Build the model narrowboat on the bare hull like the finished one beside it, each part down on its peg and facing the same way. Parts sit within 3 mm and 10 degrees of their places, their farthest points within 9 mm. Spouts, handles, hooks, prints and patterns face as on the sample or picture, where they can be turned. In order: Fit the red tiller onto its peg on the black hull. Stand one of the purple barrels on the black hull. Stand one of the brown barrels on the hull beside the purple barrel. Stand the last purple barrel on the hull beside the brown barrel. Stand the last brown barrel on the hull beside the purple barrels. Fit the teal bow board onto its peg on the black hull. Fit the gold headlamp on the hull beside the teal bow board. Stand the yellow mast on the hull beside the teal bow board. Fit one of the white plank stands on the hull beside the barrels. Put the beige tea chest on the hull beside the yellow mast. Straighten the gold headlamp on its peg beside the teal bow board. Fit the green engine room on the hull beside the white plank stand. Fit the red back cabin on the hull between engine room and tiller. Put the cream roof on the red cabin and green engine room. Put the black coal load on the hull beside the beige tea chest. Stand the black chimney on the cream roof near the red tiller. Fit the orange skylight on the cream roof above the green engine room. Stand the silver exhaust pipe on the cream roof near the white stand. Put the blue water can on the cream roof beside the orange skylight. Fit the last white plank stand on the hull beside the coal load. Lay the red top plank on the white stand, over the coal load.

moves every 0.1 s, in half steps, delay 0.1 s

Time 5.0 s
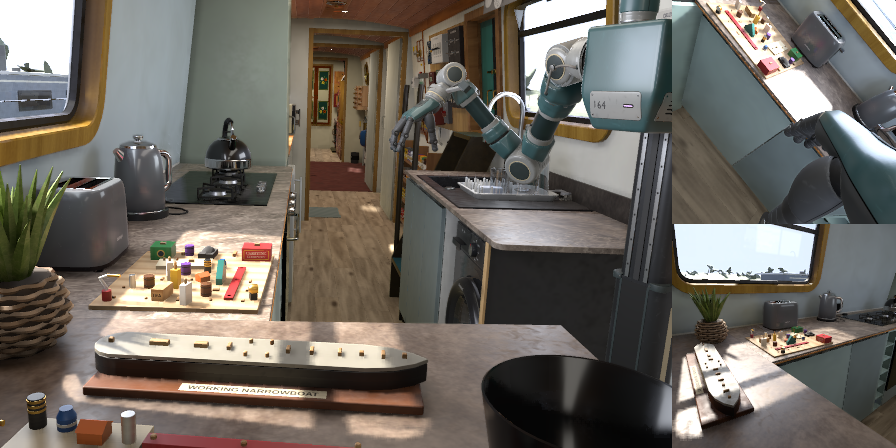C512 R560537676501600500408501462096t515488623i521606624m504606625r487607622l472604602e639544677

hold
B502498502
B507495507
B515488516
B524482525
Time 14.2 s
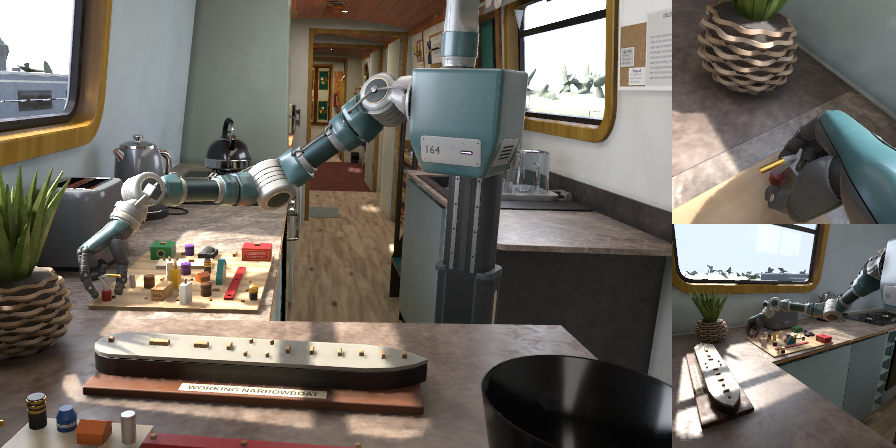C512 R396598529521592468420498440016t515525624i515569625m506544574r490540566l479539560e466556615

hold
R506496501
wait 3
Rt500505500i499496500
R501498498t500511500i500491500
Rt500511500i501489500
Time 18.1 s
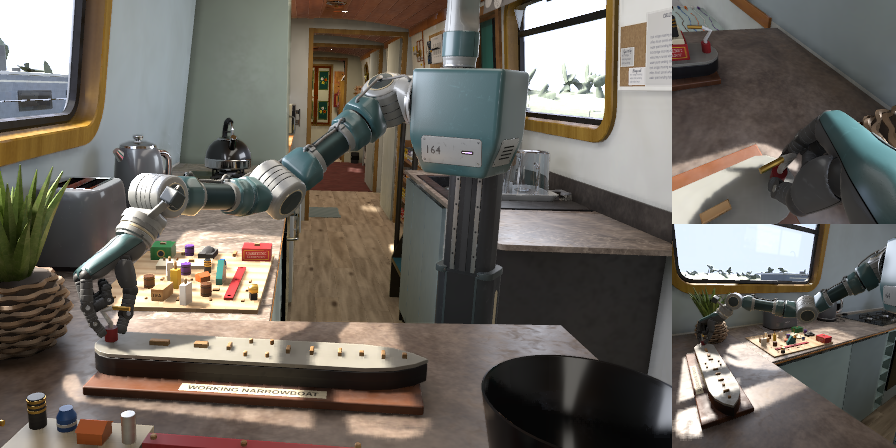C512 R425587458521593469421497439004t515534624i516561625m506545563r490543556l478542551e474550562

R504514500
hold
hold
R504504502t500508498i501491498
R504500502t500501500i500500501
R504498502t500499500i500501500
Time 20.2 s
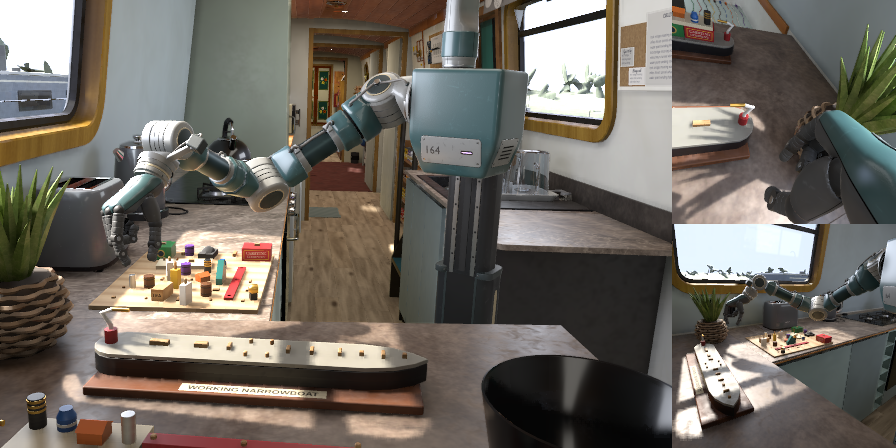C512 R424570495518597482439497421018t515524624i515571625m506543574r490541565l479540559e463553594

R504522623506474510500
R503520625506474510500
R504520623506474510500
R504520623506474510500
R503522621503474511500e527470604
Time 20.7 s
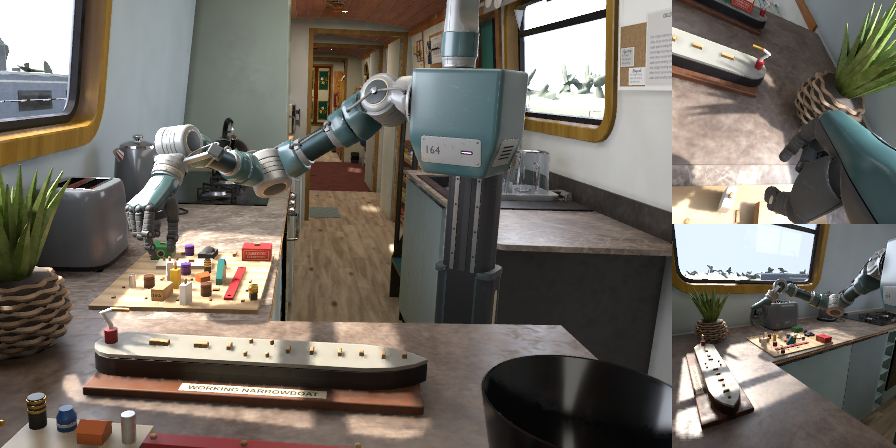C512 R424576529513599491460497408018t515524624i515571625m506543574r490540566l478539560e464550626

R503520621503474511500e537478594
R505520622503474511500e544488581
R504522619503474511500
R501530606503476511500
R501540586503482508500
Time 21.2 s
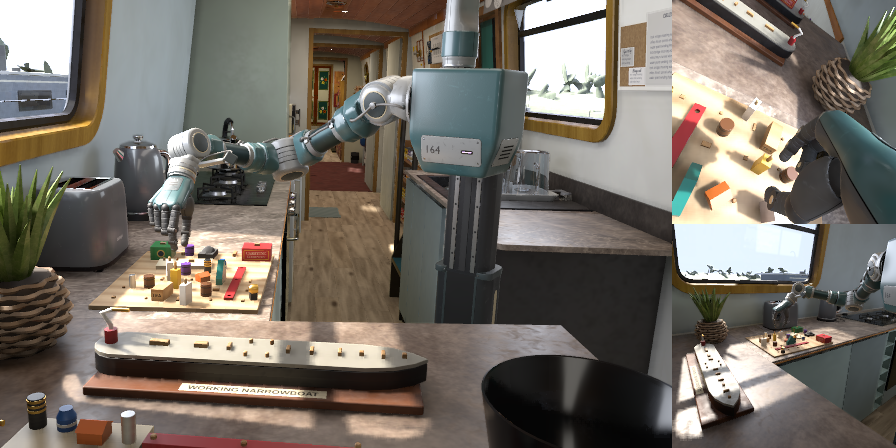C512 R424581561504600495484495401018t515524624i515571625m506543574r490540566l478539560e475545650

R503546551503490504500
R502544522
R502528505
hold
hold
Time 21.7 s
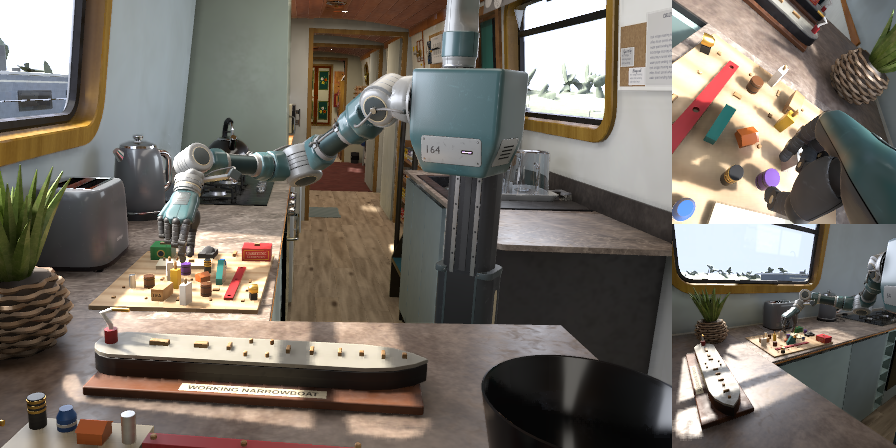C512 R423592574501600496493496400018t515524624i515571625m506543574r490540566l478539560e482549655

R503498499
R503500499
R502510501
R502520501
R502522501
R502518501
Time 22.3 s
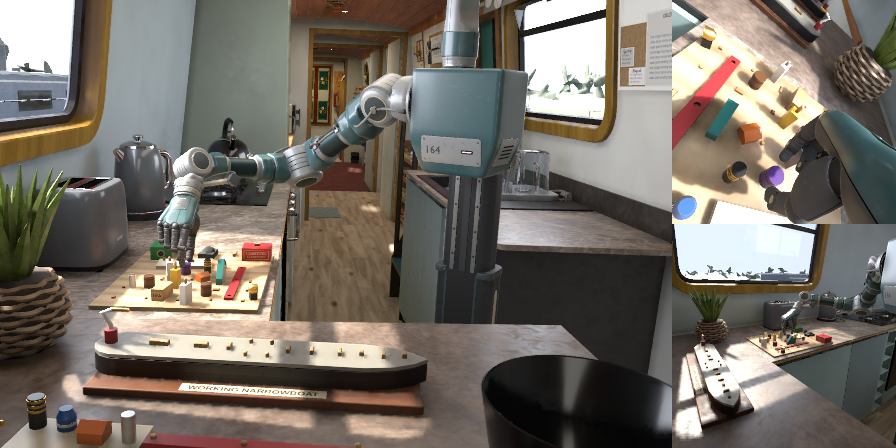C512 R423595574501600496493497400018t515524624i515571625m506543574r490540566l478539560e482550654

R503510499
R503504499
hold
hold
Rt500501500i500497500
Rt500507500i501491500
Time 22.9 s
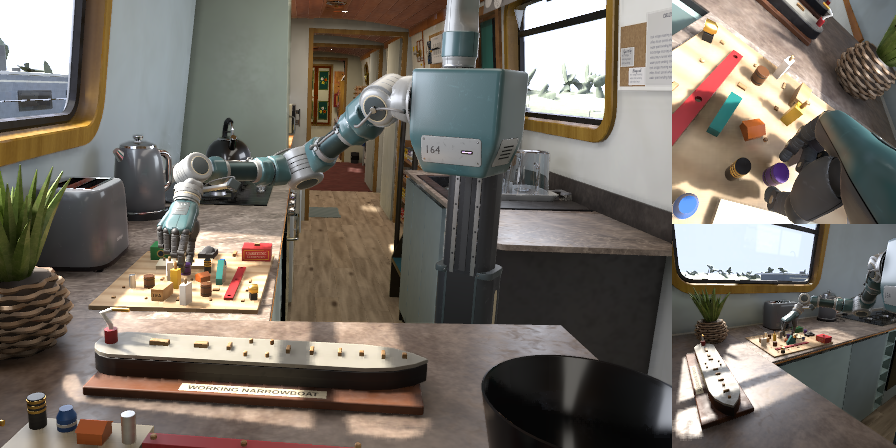C512 R423597574501600496493497400018t515524624i515570625m506543574r490540566l478539560e483551654

Rt500511500i501489500
Ri500494500
Rt500499500
Rt501502499i501493498m500500499r500500499l501500499
Rt501508497i502488496m500500497r500500497l501500497
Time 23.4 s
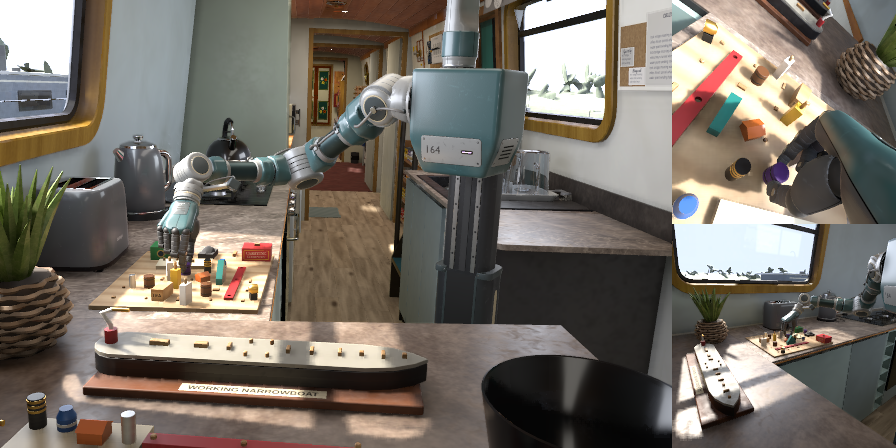C512 R423597574501600496493496400009t515529624i515563626m506543574r490540566l478539560e483551654

Rt501512497i502487496
Ri502489496m500500497r500500497l501500497
Rt501514496i502488496m500500497r500500497l501501497
R503494499m500500497r500500497
R504476497m500500497r500500497l500500498
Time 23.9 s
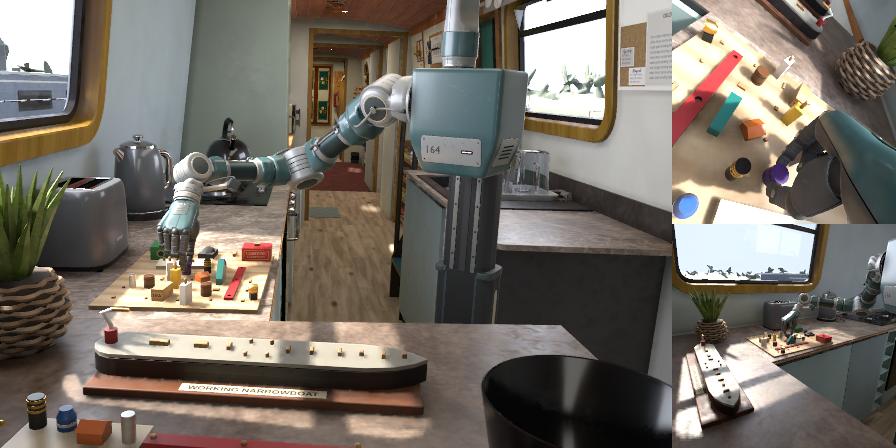C512 R423597574501600496493497400008t515529624i516561625m507544570r490540562l479539556e483551654

R509458491t501513497m500500497r500501497l500500498
R523454465
R536460431m500500497r500501498l500501498
R548474403
R556484387m500500497r500501498l500501499
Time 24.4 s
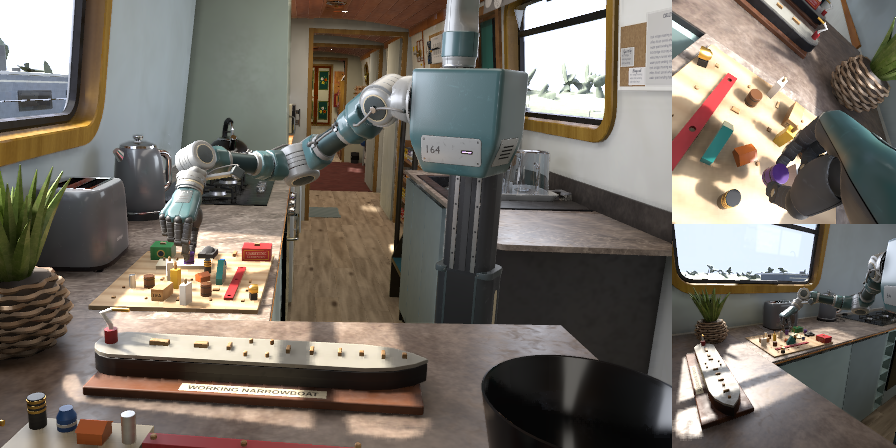C512 R428587564500600497492497400008t515529624i516561625m507544565r490541558l479540552e477548651

R559490382
R559490382
R560490380m500501499r499502499l500501499
R560490380e486546401
R560490380
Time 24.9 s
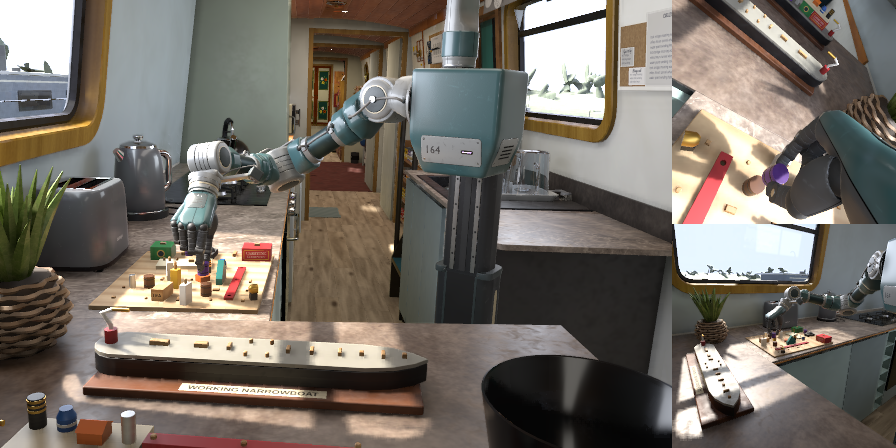C512 R441585535500600497493497400008t515529624i516561625m507544563r490542556l478541551e470551636

R562490381
R559490382
R558490384
R559490382500500500500
R561490383
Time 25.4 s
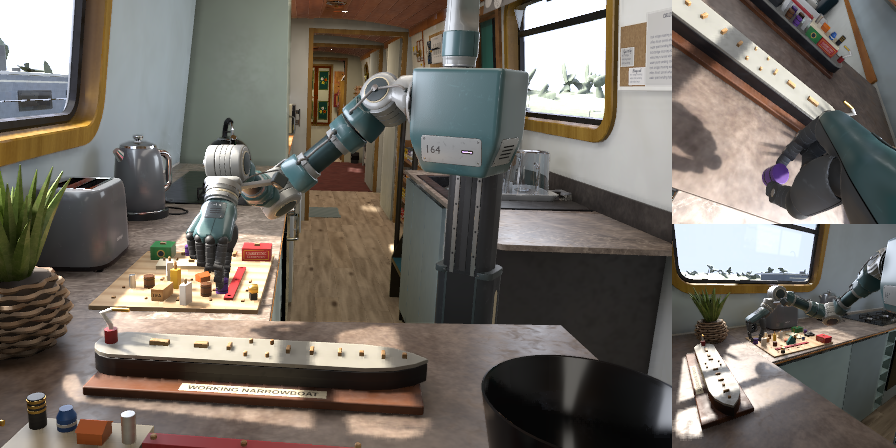C512 R457583503500600497493497400009t515529624i516561625m507545563r490543556l478542551e469561605

R559490382
R559490382
R559488382498500499500
R558490384
R553492392
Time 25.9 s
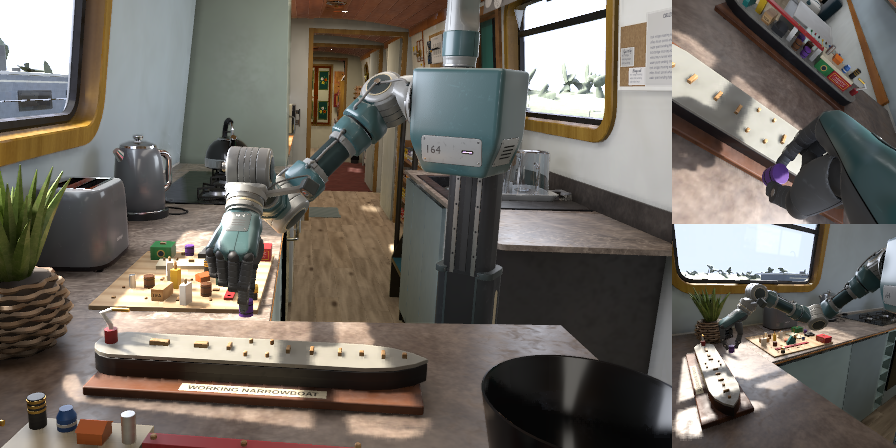C512 R472581471501600498493498400009t515529624i516561625m507545563r490543556l478542551e476561573

R549496406
R533512436
R517526468
R505522491
hold
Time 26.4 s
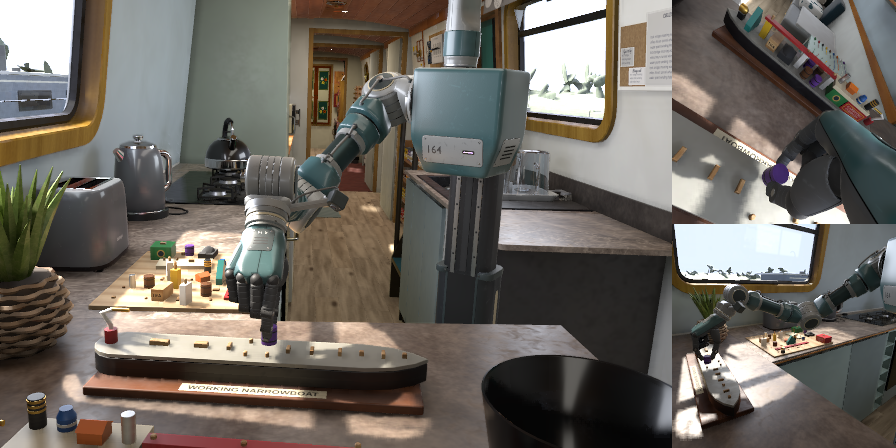C512 R482582450501600498493498400009t515529624i516561625m507545563r490543556l478542551e485556555

hold
R504500502
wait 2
R502500501
Rt500514496
hold
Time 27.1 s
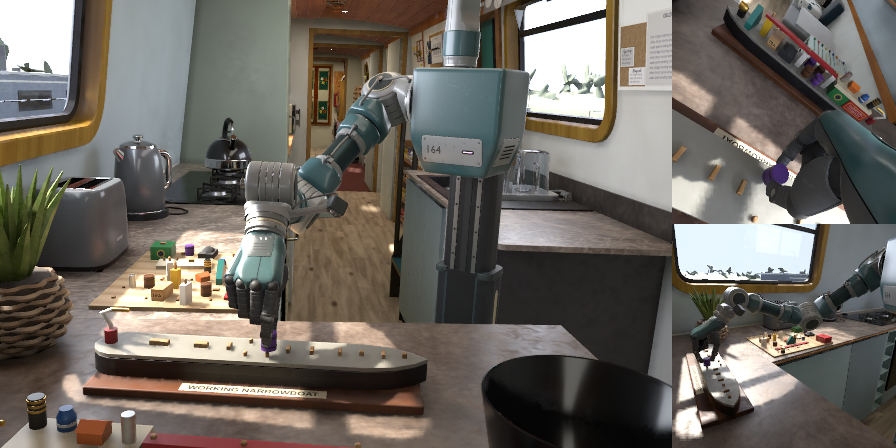C512 R482584450501600497493497400008t515529624i516561625m507545563r490543556l478542551e485556555

R504500502
hold
hold
R501500498504500500500t502518494i503484495
R499502497509500500500t502519494
R502504496i502483494
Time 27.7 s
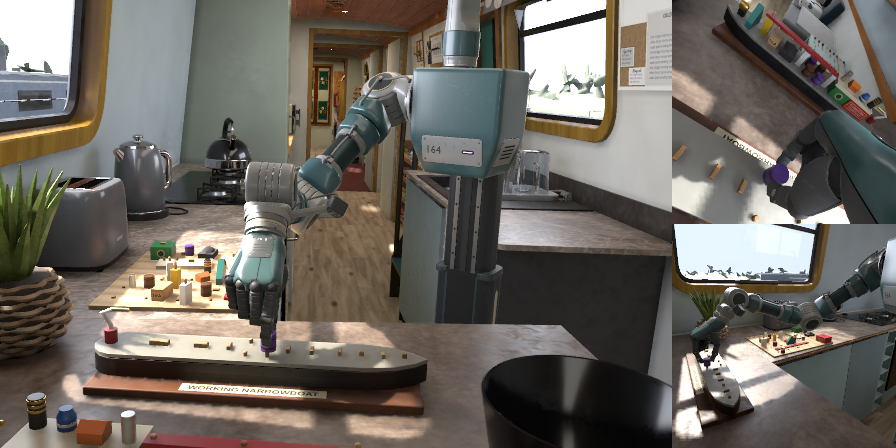C512 R482584450501600498493499400008t515530624i516561625m507545563r490543556l478542551e485556555

R503506499i502482493
R504510502
R504512502
R504514502
R504516502
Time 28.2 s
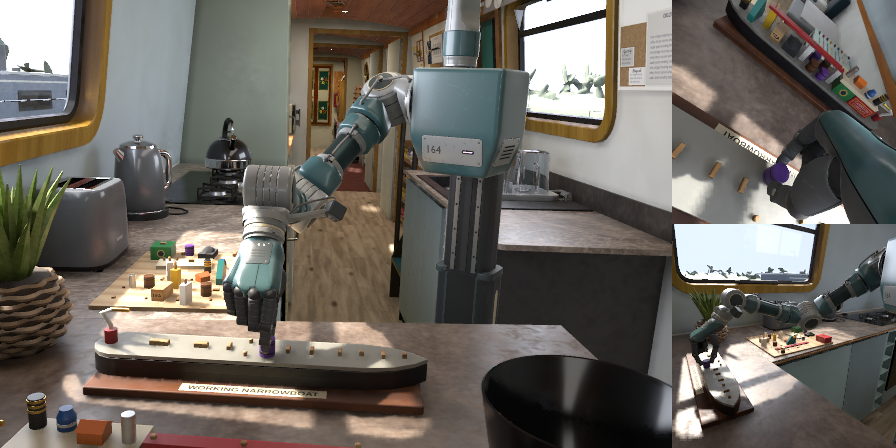C512 R482586449501600501493501400008t515530624i516561625m507545563r490543556l478542551e486555554

R502514501
hold
hold
R504506502t501509498i501491498
R504500502t500501500i500501500
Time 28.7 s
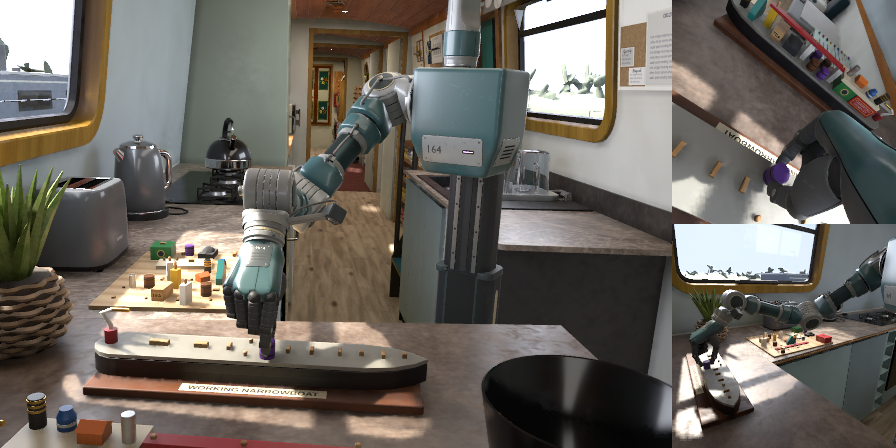C512 R482587449501600501493501400008t515530624i516561625m507545563r490543556l478542551e486555553

Rt500499500
R504500502t500499500i500501500
R504498502t500499500i500502500
R504494502t500498500i500503500
R502478501t501494500i500507500m500499504r500499504l500499503
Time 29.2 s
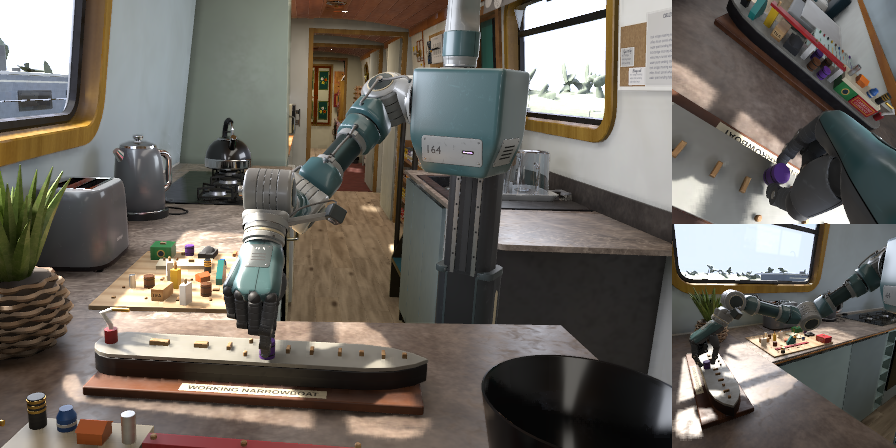C512 R482587449501600501493501400012t514527624i516564625m507545563r490543556l478542551e486556554

R499462506t501495500i499506500m500499506
R483458529t500498500m500500506r500498507l501498506
R464466556m499500506r500500504
R446484582m499500506r500501503l500500503
R437498596497500501500m500500502r500500502l500500502
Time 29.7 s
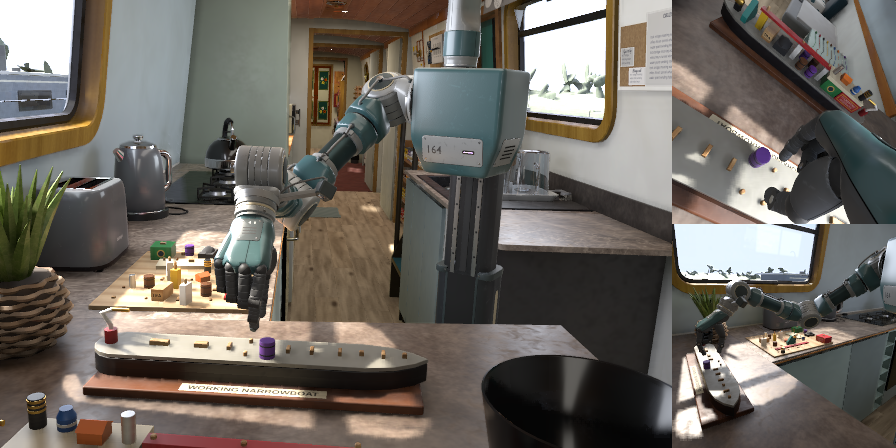C512 R476579457501600501493501400019t515523624i515571625m506544571r490541563l478539557e482555558

R432506600m500500502
R432504600
R432504600r500499501l501500501
R432506600500500500500m500500501
R432506600r500499501
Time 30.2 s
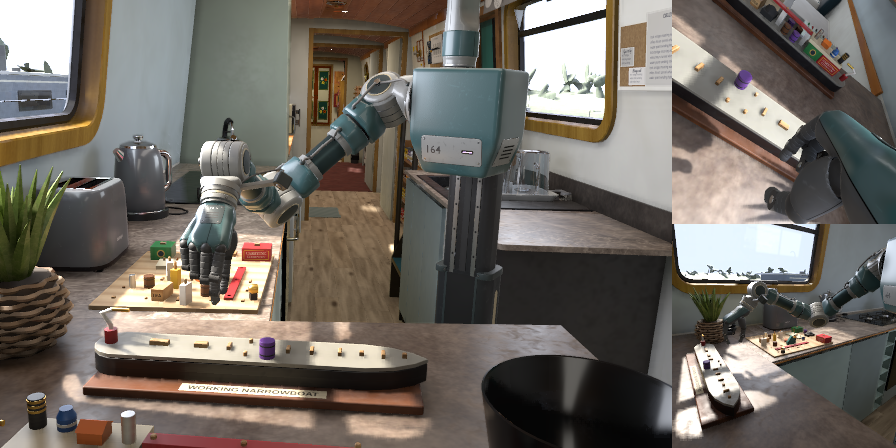C512 R457580484501600499493499400019t515523624i515571625m506543574r490541565l478539559e471559582

R432506600
R432506600500500500500r500500501
R432504600
R431504599499500502500
R431506599
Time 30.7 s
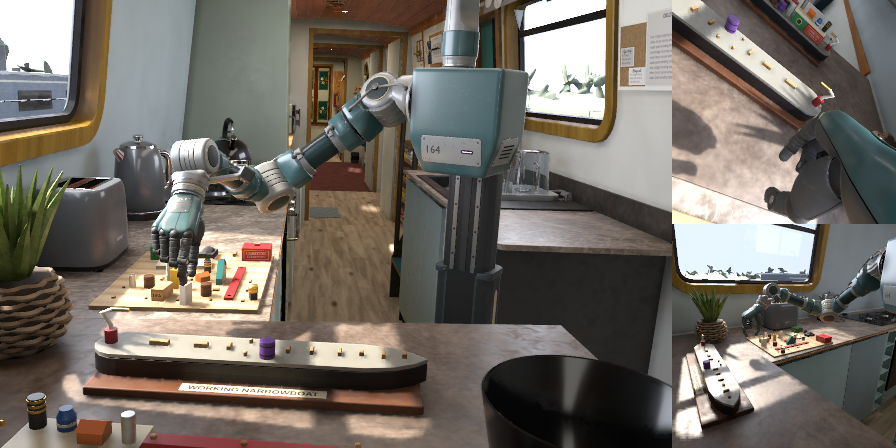C512 R438582511501600498493498400019t515523624i515571625m506543574r490540566l479539559e466557607

R432506600498500499500
R432504600
R432504600
R434508597e504480549
R443516585499500502500e507490535
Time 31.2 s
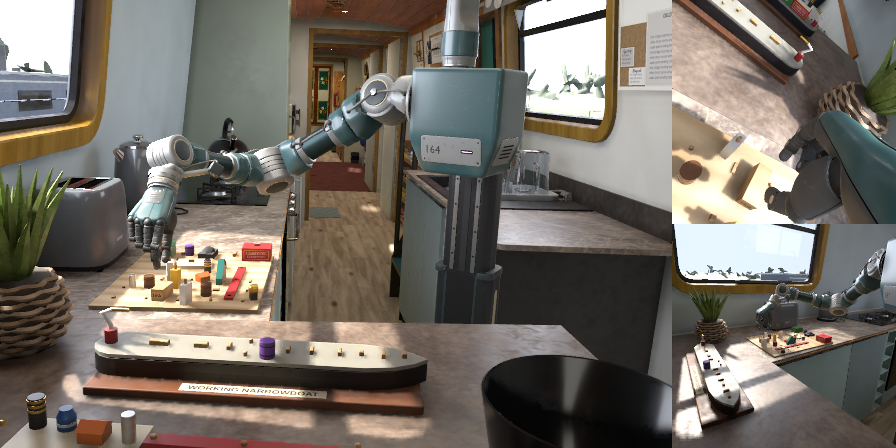C512 R417584540501600497493497400019t515523624i515571625m506543574r490540566l479539559e465549630

R453528568
R473536540
R492538516
R503526504
hold
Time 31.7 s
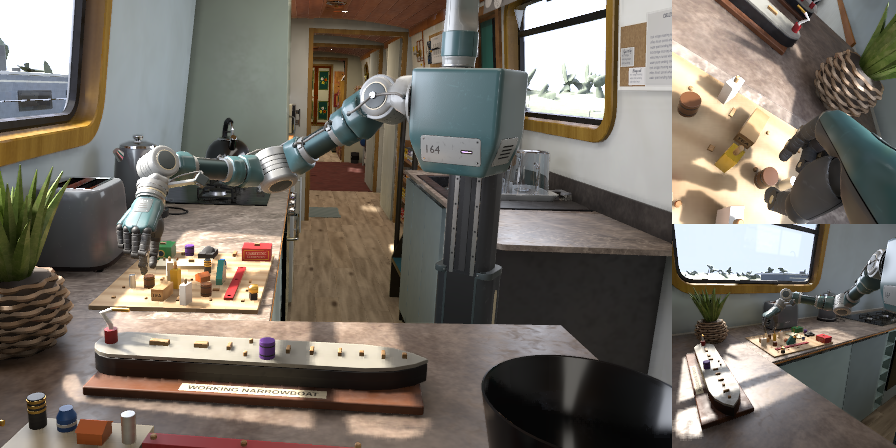C512 R410592550501600496493496400019t515523624i515571625m506543574r490540566l479539559e467549633

R503498499
hold
R503500499
R504510500500502500500
R505518498
R504522500
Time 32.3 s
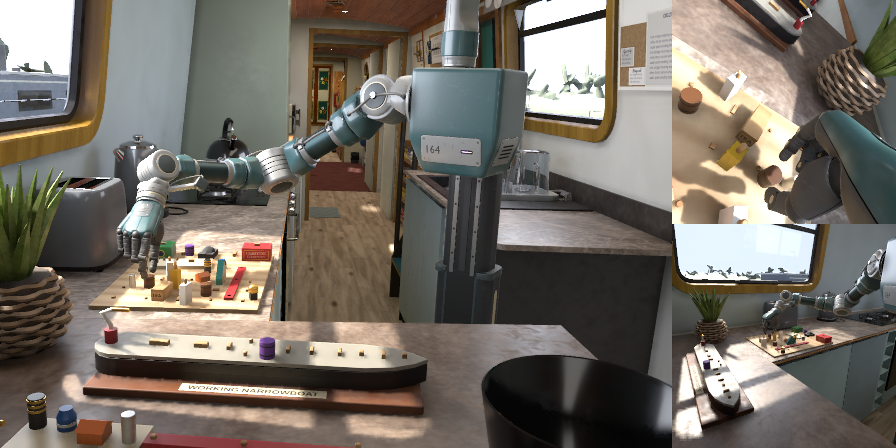C512 R410594550501600496492496400019t515523624i515571625m506543574r490540566l479539559e468550632

R504520500
hold
hold
R502498501
hold
Rt500503500i499497500
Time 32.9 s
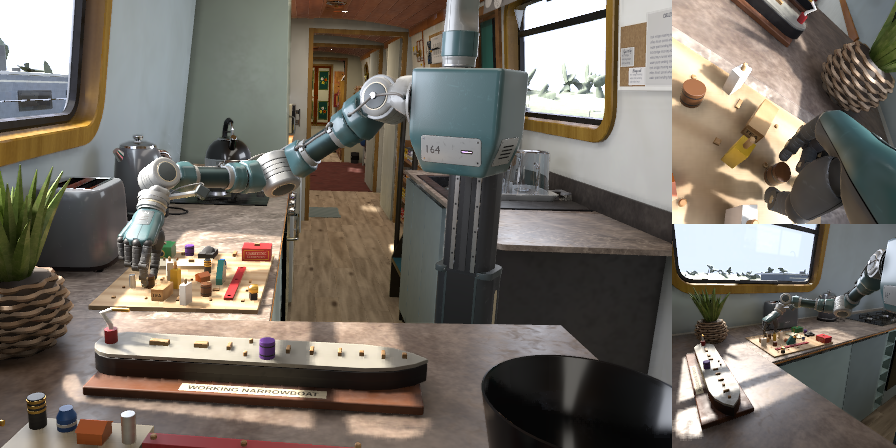C512 R410597550501600496492496400019t515523624i515571625m506543574r490540566l479539559e468552632

Rt500509500i500492500
R504500502t500507500
Rt501505499i501494499m500500499r500500499
Rt501509497i501491497m500500497r500500497l500500498
Rt501513496i501488496
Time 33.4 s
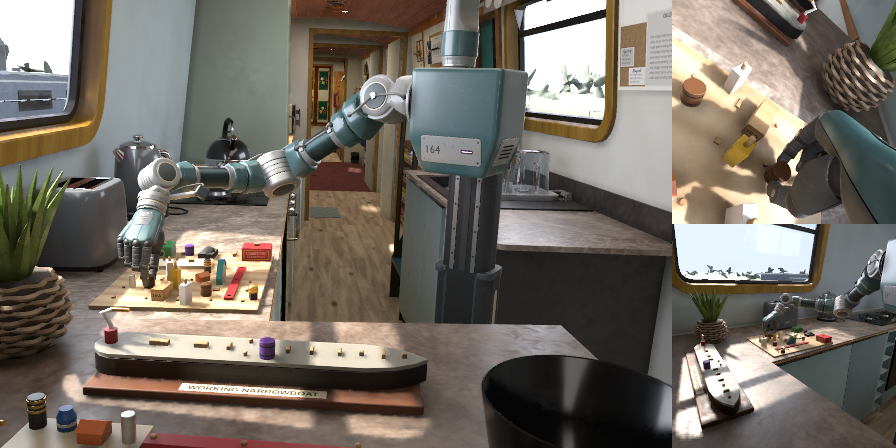C512 R410598550501600496492496400008t515530624i516563625m506543573r490540565l479539559e468552632

Rm500500497r500500497l501500497
Ri502489497m500500497r500500497
R504494500m500500497l501501498
R504476500m500500497r500500497l500500498
R506456497
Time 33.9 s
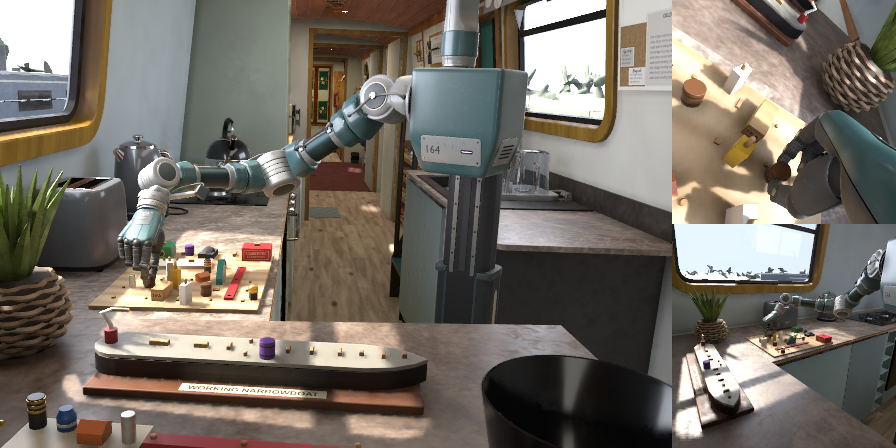C512 R410597550501600496492496400007t515531624i516563625m506544569r490540561l479540555e468552632

R518440478m500500497r500501497l500500498
R534438452
R554456422m500500497r500501498l500501498
R568480400
R572490391
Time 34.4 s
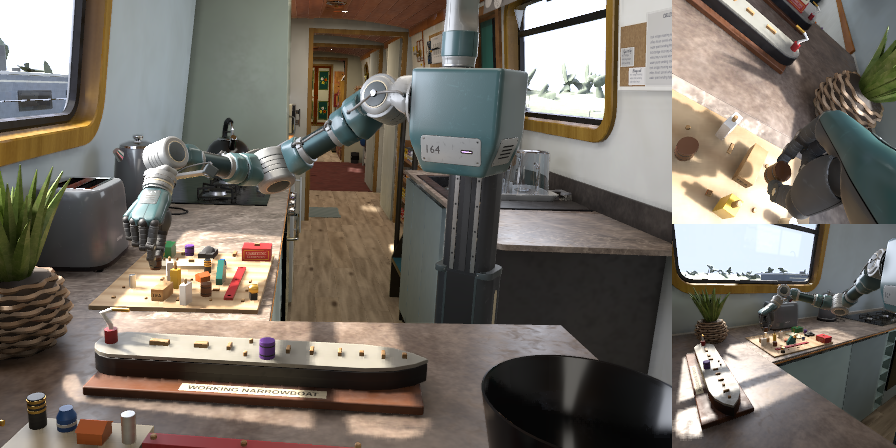C512 R418585537501600497492497400007t515531624i516563625m507544564r490541558l478541552e466550629

R572492391m500501499r500501499l500501499
R574492392
R574492392
R574492392r499501499
R572494391
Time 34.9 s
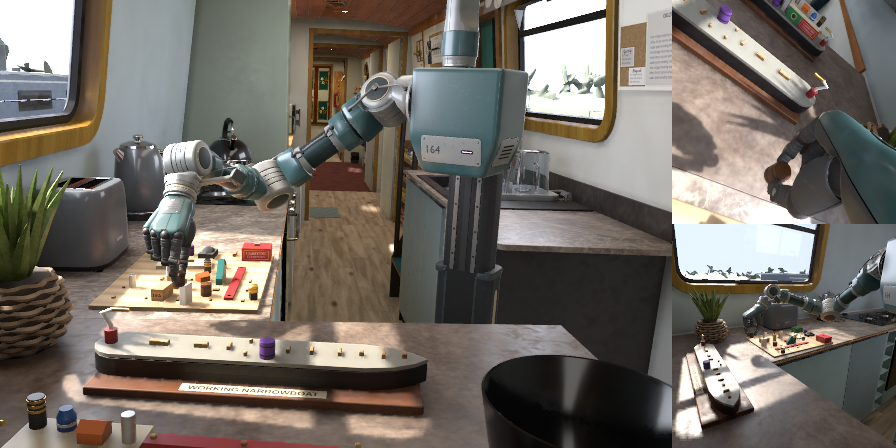C512 R437583508500600497492497400008t515531624i516563625m507545563r490542556l478542551e466556609

R572494391
R572492391
R574492392
R573492394500500500500
R571492393
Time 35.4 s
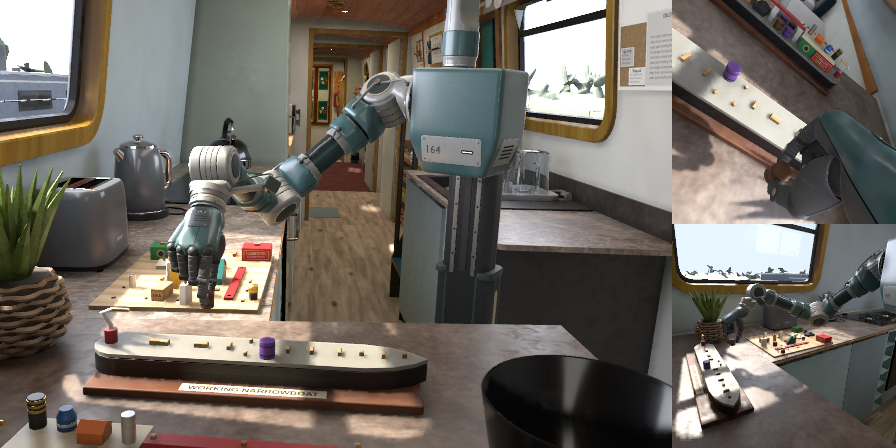C512 R456581478501600497492497400008t515531624i516563625m507545563r489543556l478542551e470559583

R571492393
R568494400
R558498413
R540512444
R521526473
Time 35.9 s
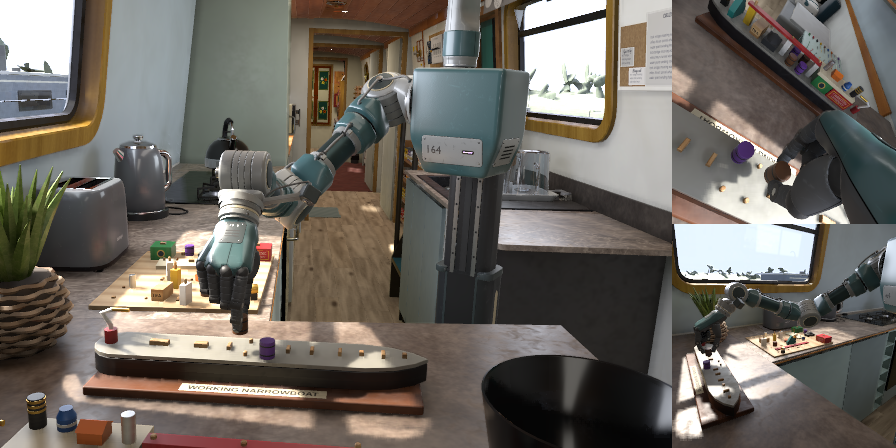C512 R473581452501600498492498400008t515531624i516563625m507545563r489543556l478542551e480554558

R508522493
hold
hold
hold
hold
R503502499t503514496i502487496
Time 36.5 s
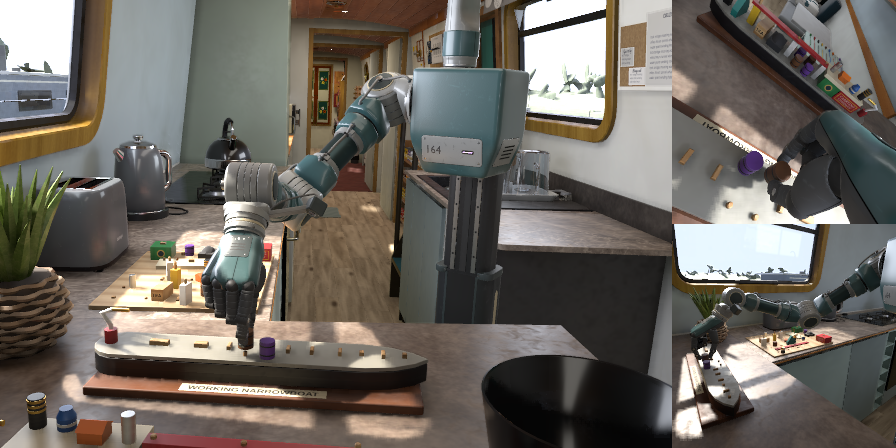C512 R474584450500600497492497400008t515531624i516563625m507545563r489543556l478542551e483555556

R503506499t503516495i502484495
R502508501t502517495
R502508501
R502510501i503483494
R504512500
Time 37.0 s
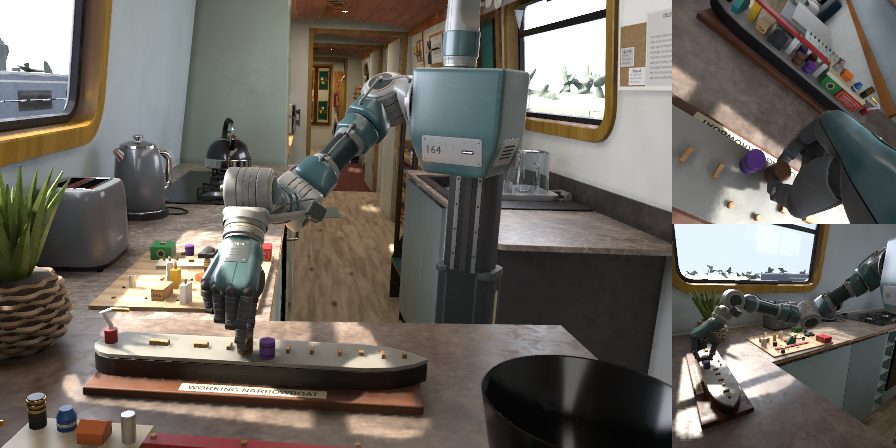C512 R474586450500600497492497400007t515532624i515563625m507545563r489543556l478542551e483555556

R504516500
R504520500
R502514501
hold
hold
R504504502t501509498i501492498
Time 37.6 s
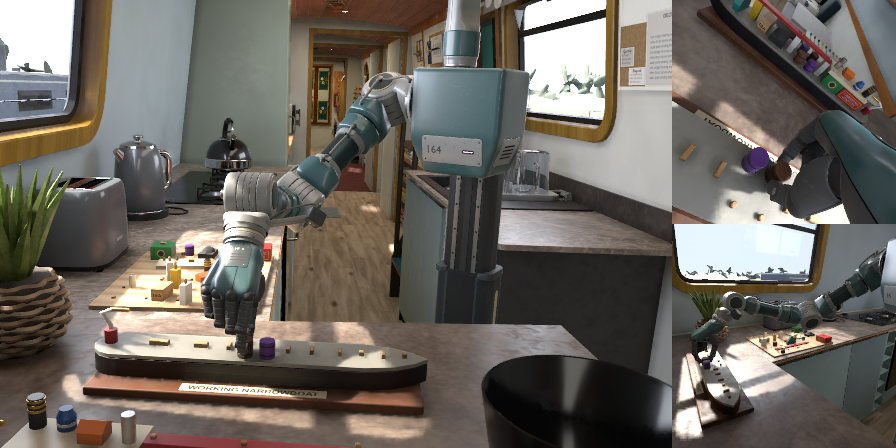C512 R474588450500600497492497400007t515531624i516562625m507545563r489543556l478542551e484556556

R504500502t500501500i500500501
R502498501t500499500i500501500
Rt500499500i500501500
Rt500498499i500502499
R504496502t500498500i500503500
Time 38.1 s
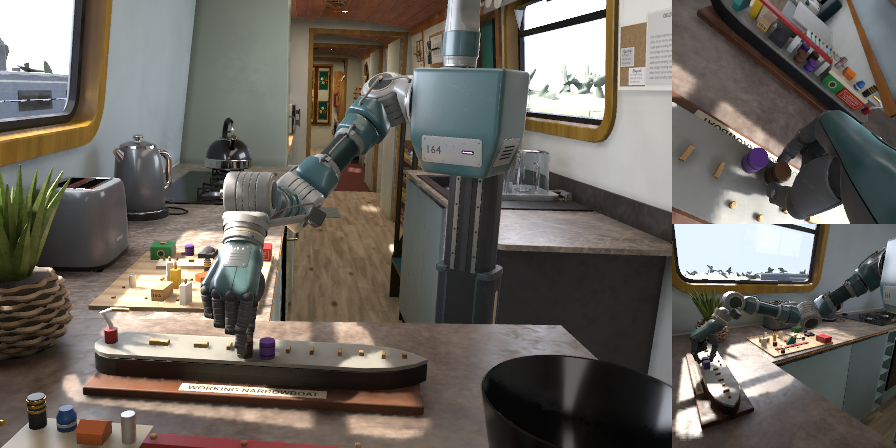C512 R474588450500600497492497400011t515528624i515564625m507545563r489543556l478542551e484556556

R504478502t500494500i500505500m500500502r500500503l501498502
R503458508t500495500m500500506r500499504l501498503
R494442529498498499500r500498507l501498506
R484444557t500499500i499502500m500500506
R469468590500496500500m500500502r500501503
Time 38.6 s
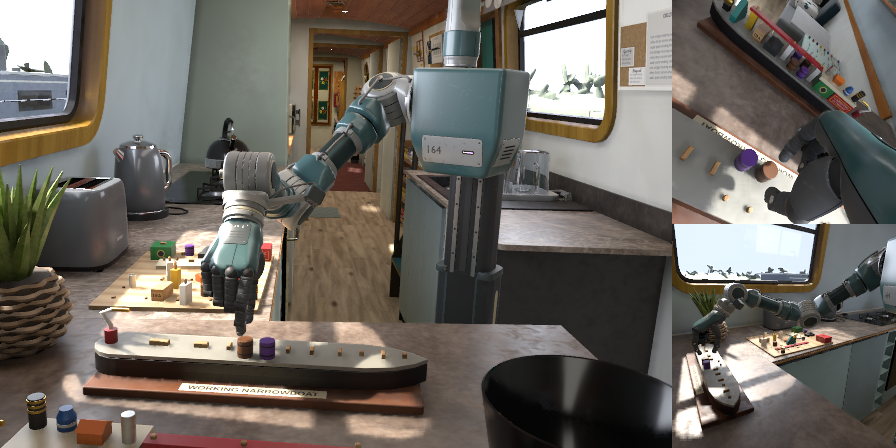C512 R473579454501600496493496400019t515523624i515570625m507544569r490541562l479539556e481555557

R464494614502494501500i500501500m500500502r500500502l500500502
R461508624502494501500m500500502r500500502
R461510624500494500500r500499502l500500502
R460510621501494498500m500500502
R460510621501494498500
